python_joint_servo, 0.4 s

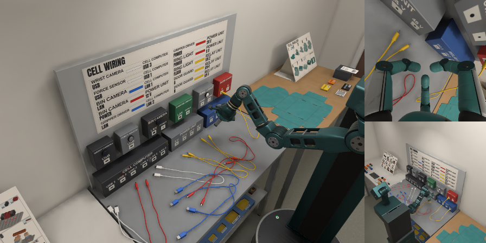R joints 89 53 82 26 -110 87, 103 -615 135, -24 -50 -83, -94 -7 32, 23, tips 0 -20 137, 17 10 136, -17 10 137. Torso joints 534. Base. Camera 1056 7 976, -58 -55 -61, -69 72 1
arm.servo_j([1.547, 0.925, 1.424, 0.454, -1.923, 1.517])
arm.gripper.move(0.023)
arm.move_thumb(0.000, -0.020, 0.137)
arm.move_index(0.017, 0.010, 0.136)
arm.move_middle(-0.017, 0.010, 0.137)
torso.move(0.534)
base.move(0.000, 0.000, 0.000)

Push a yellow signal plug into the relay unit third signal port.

arm.servo_j([1.475, 0.803, 1.637, 0.422, -1.933, 1.670])
arm.move_middle(-0.017, 0.010, 0.136)
